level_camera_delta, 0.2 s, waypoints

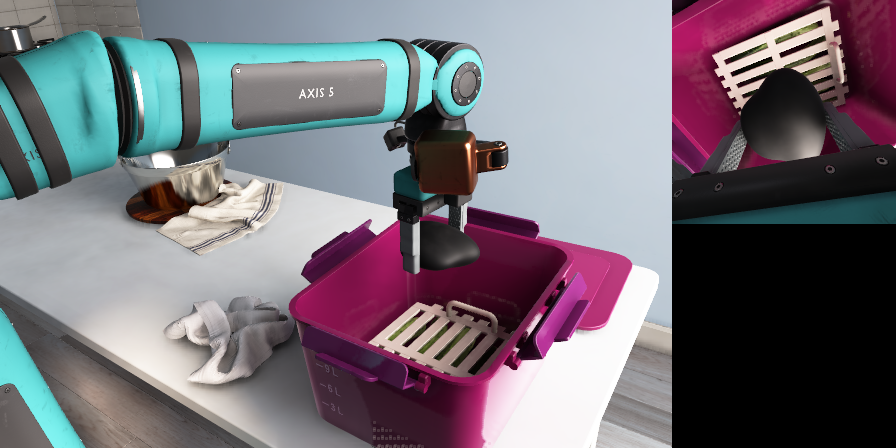R 108 371 663, 0 100 0, 72 0 70, 86. Camera 606, -3 44 90, 100 6 0

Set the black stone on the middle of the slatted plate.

R500524500500500500490
